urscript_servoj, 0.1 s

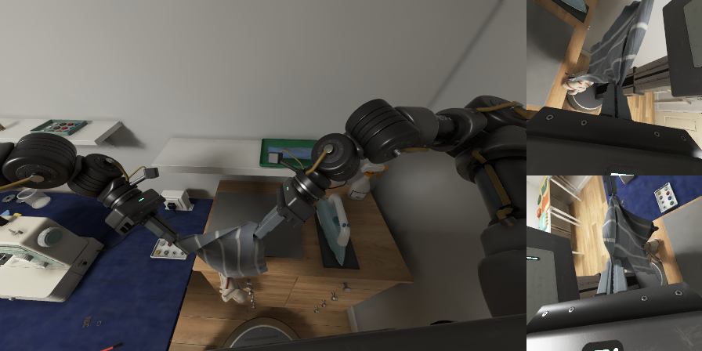R joints 95 35 -82 138 -46 14 -47, 313 -19 1252, -27 69 -68, 87 -13 -47, 2. L joints 102 59 -106 125 -46 43 -96, 344 194 1199, -43 -66 -61, -87 13 47, 2. Torso joints 901. Base. Head -5 45. Camera 132 -7 1600, 70 -6 -71, -9 -100 0
servoj([1.6603, 0.6117, -1.4258, 2.4081, -0.8017, 0.2380, -0.8288]) # right
rq_move(251) # right
servoj([1.7766, 1.0243, -1.8521, 2.1824, -0.8049, 0.7493, -1.6750]) # left
rq_move(250) # left
set_torso([0.901])
set_base([0.000, 0.000, 0.0000])
set_head([-0.0874, 0.7871])

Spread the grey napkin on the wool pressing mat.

servoj([1.6699, 0.6114, -1.4190, 2.4067, -0.8010, 0.2475, -0.8177]) # right
rq_move(247) # right
servoj([1.7901, 1.0251, -1.8522, 2.1841, -0.8053, 0.7584, -1.6656]) # left
rq_move(249) # left
set_torso([0.873])
set_base([0.000, 0.000, -0.0001])
